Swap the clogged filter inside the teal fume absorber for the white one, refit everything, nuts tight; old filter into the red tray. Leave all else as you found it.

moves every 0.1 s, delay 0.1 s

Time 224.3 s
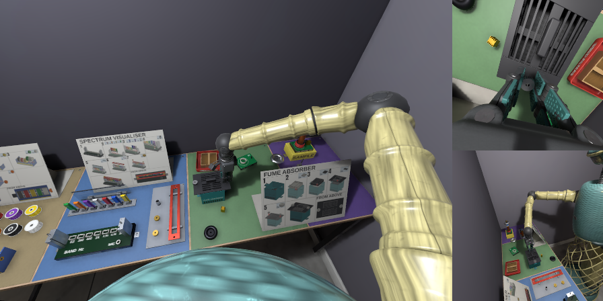C546 R504681379500600501476500597021e607569352 E506546

hold
R500500500500500500514
hold
hold
hold
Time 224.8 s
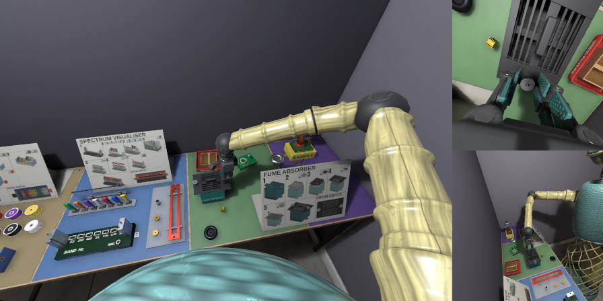C546 R504681379500600501477499597036e607569352 E506546

R500499500500496500500
R500499500500478500500e500501500
R500500499500459500500
R500500499500451500500e499499500
R499500500500450500500e500502500
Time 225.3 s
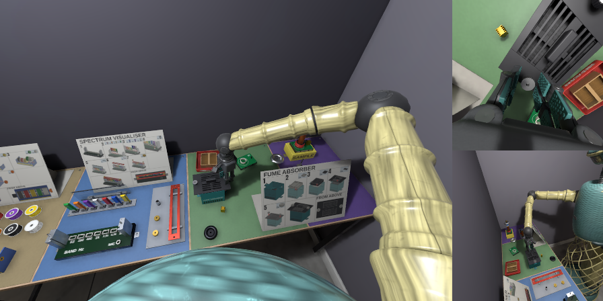C546 R504681379500600501438500579036e607568352 E506546

R499500500500449500500e500501500
R500499500500449500500e500498500
R500500500500449500500e500499500
R500500500500449500500e500499500
R500500500500449500500e500499500
